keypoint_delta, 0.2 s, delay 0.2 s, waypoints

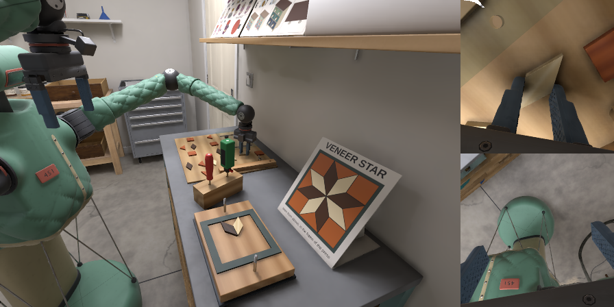R -344 143 472, 0 100 0, -2 0 -100, 110. L 76 528 1051, 0 100 0, 84 0 -54, 28. Camera 553, 0 45 89, 100 0 0

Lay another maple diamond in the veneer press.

R500500500499500501499500501 L507462478478500513523500484
